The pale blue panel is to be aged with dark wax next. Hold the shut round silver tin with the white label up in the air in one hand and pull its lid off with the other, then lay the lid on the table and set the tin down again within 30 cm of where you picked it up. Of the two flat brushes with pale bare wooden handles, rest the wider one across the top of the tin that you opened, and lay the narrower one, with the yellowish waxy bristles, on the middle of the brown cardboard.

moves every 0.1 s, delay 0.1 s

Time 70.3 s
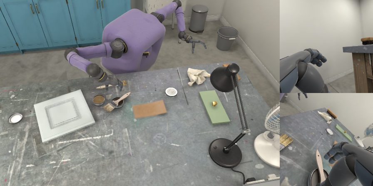C546 R458749500500600499600500509065t517500606i526580607m507580607e389721549 L625790656532564430412548504083t517515602i526404605m507404605e580734750

R500501514500481500500
R500501514500482500500
R500501514500482500500
R500501514500481500500
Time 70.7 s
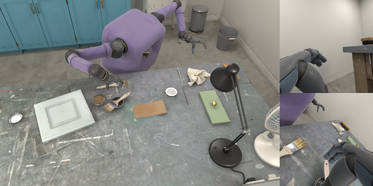C546 R458749505500600500593500537065t517500606i526580607m507580607e390723546 L625790656532564430412548504083t517515602i526404605m507404605e580734750

R500501514500481500500
R500502514500482500500
R500502515500482500500
R500502514500481500500
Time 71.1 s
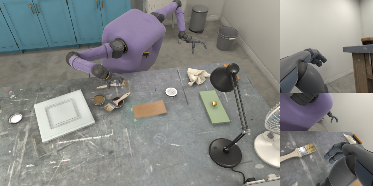C546 R458750511500600500579500561065t517500606i526580607m507580607e391725543 L625790656532564430412548504083t517515602i526404605m507404605e580734750

R500502514500481500500
R500503514500482500500
R500503514500482500500
R500503514501481500500
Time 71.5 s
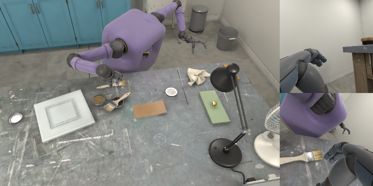C546 R459752517500600499559500581065t517500606i526580607m507580607e393726540 L625790656532564430412548504083t517515602i526404605m507404605e580734750

R500503514501481500500
R500503514500482500500
R500503514500482500500
R500503515500481500500
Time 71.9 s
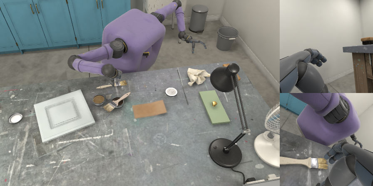C546 R459754523500600500534500594065t517500606i526580607m507580607e395727537 L625790656532564430412548504083t517515602i526404605m507404605e580734750

R500504514500481500500
R500504514500482500500
R499504514500482500500
R499504513500483500500
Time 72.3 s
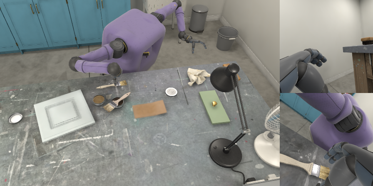C546 R459756529500600500506500600065t517500606i526580607m507580607e397728534 L625790656532564430412548504083t517515602i526404605m507404605e580734750

R500503512500484500500
R500503510500486500500
R499502508500489500500
R499501507500492500500
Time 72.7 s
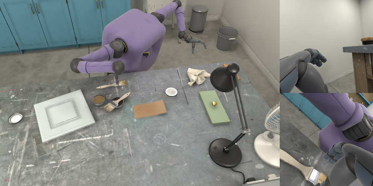C546 R460758534500600500482500598065t517500606i526580607m507580607e400729531 L625790656532564430412548504083t517515602i526404605m507404605e580734750

R500500504500496500500
hold
hold
R499499501
